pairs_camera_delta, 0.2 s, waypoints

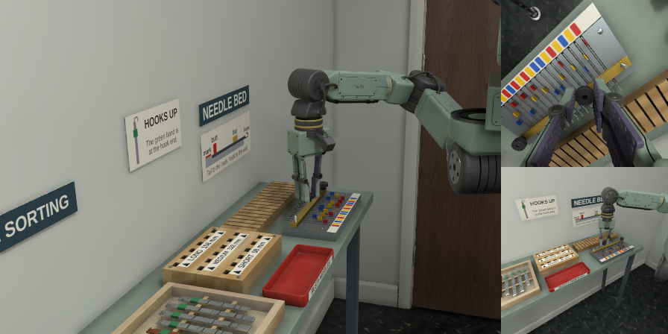R 134 55 1373, 3 96 28, -87 16 -46, 23. Base. Camera 523, -3 -96 -28

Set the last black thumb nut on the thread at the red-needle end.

position x=-15 y=+7 z=-23 rotation rx=-0.9 ry=-26.0 rz=-7.6 grip=-23 | base forward=+0 left=+0 turn_left=+0.0
